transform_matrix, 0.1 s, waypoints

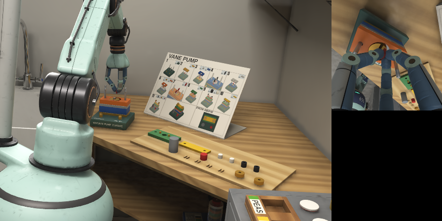R 491 334 138, 3 -5 -100, 48 -87 5, 1, tips 0 -14 146, 6 2 147, -5 2 148. Base. Camera -626 -762 558, 76 57 -31, 62 -78 7
matrix: 0.874 0.485 0.027 0.491 0.485 -0.873 -0.046 0.334 0.001 0.053 -0.999 0.138; gripper: 0.001; thumb: 0.000 -0.014 0.146; index: 0.006 0.002 0.147; middle: -0.005 0.002 0.148
base: 0.000 0.000 0.000

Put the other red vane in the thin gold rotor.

matrix: 0.874 0.484 0.028 0.489 0.485 -0.873 -0.045 0.334 0.003 0.052 -0.999 0.134; gripper: 0.010; thumb: 0.000 0.000 0.139; index: -0.016 -0.010 0.132; middle: 0.017 -0.009 0.132
base: 0.000 0.000 0.001
